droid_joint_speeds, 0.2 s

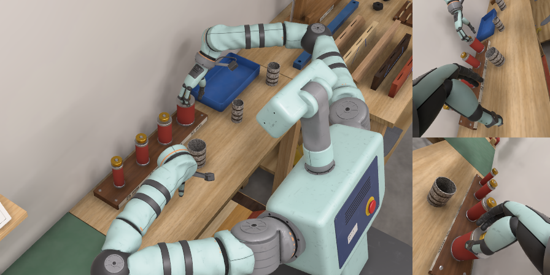R joints 97 73 -77 88 143 -67 -29, 591 -200 129, 0 0 -100, 26 97 0, 34, tips 15 16 105, 18 63 105, 3 62 105. L joints 87 75 -52 140 101 -77 62, 418 103 163, 0 0 -100, -65 76 0, 69, tips 12 2 104, 18 -80 106, 3 -80 106. Torso joints 132. Base. Camera -167 884 1350, 38 -58 -72, -82 -57 3

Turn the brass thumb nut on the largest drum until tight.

[0.00, -0.33, 0.04, -0.76, 0.24, -0.35, -0.26, 0.58, -0.012, -0.006, 0.000, 0.000, 0.000, 0.000, 0.000, 0.000, 0.000, -0.01, -0.01, 0.00, -0.04, 0.00, 0.01, -0.03, 0.14, 0.000, 0.000, 0.000, 0.000, 0.000, 0.000, 0.000, 0.000, 0.000, -0.001, 0.000, 0.000, 0.00]
